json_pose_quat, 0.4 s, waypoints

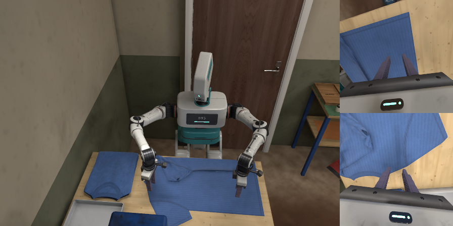R 577 -296 88, -1 1 -100, 96 -27 -1, 43. L 600 188 88, -1 0 -100, 99 -16 0, 43. Base. Camera 1509 -110 1387, -77 -6 -63, -5 100 -3
{"right": {"position": [0.577, -0.296, 0.088], "rotation": [0.005, -0.797, -0.603, 0.001], "gripper": 0.043}, "left": {"position": [0.600, 0.188, 0.088], "rotation": [0.000, -0.761, -0.648, 0.004], "gripper": 0.043}, "base": [0.000, 0.000, 0.000]}

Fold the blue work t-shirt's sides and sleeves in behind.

{"right": {"position": [0.610, -0.355, 0.088], "rotation": [0.000, -0.794, -0.608, 0.002]}, "left": {"position": [0.616, 0.175, 0.088], "rotation": [0.002, -0.791, -0.612, 0.000]}}
